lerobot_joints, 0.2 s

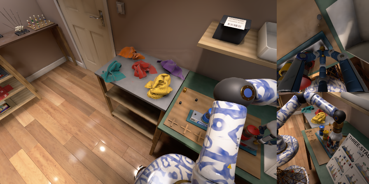R joints -22 56 -78 97 53 77 86, 470 -213 93, -7 -1 -100, -89 -46 7, 3, tips 0 -9 145, 8 5 146, -8 4 146. Torso joints 464. Base. Camera 4 192 682, 53 34 -78, 54 -84 0
{"j1.pos": -21.8, "j2.pos": 56.1, "j3.pos": -77.6, "j4.pos": 97.3, "j5.pos": 52.8, "j6.pos": 76.6, "j7.pos": 86.2, "grip.pos": 2, "thumb_x.pos": 0.0, "thumb_y.pos": -9.4, "thumb_z.pos": 145.5, "index_x.pos": 8.4, "index_y.pos": 5.2, "index_z.pos": 145.7, "middle_x.pos": -8.1, "middle_y.pos": 4.3, "middle_z.pos": 145.6, "t1.pos": 463.6, "forward.pos": 0.0, "left.pos": 0.0, "turn_left.pos": 0.0}

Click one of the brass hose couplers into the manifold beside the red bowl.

{"j1.pos": -21.6, "j2.pos": 56.6, "j3.pos": -76.9, "j4.pos": 98.0, "j5.pos": 53.4, "j6.pos": 75.6, "j7.pos": 85.8, "grip.pos": 0, "thumb_x.pos": 0.0, "thumb_y.pos": 1.3, "thumb_z.pos": 139.6, "index_x.pos": -7.3, "index_y.pos": -2.3, "index_z.pos": 135.7, "middle_x.pos": 7.0, "middle_y.pos": -3.8, "middle_z.pos": 135.6, "t1.pos": 463.6, "forward.pos": 0.1, "left.pos": 0.0, "turn_left.pos": 0.0}
